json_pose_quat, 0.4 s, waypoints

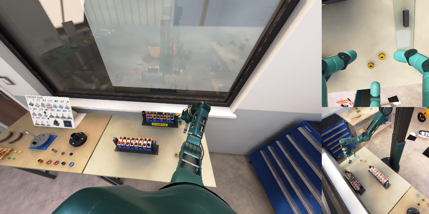R 573 150 1051, -10 -2 -100, -19 -98 4, 70, tips 0 -43 153, 37 22 152, -37 22 153. Base. Head 34 46. Camera 97 46 1731, 57 39 -72, 56 -83 0
{"arm": {"position": [0.573, 0.150, 1.051], "rotation": [0.015, 0.994, -0.094, -0.047], "gripper": 0.070, "thumb": [0.000, -0.043, 0.153], "index": [0.037, 0.022, 0.152], "middle": [-0.037, 0.022, 0.153]}, "base": [0.000, 0.000, 0.000], "head": [0.599, 0.801]}

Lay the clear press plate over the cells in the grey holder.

{"arm": {"position": [0.665, 0.060, 1.064], "rotation": [-0.001, 0.968, -0.250, -0.001], "middle": [-0.038, 0.022, 0.153]}}
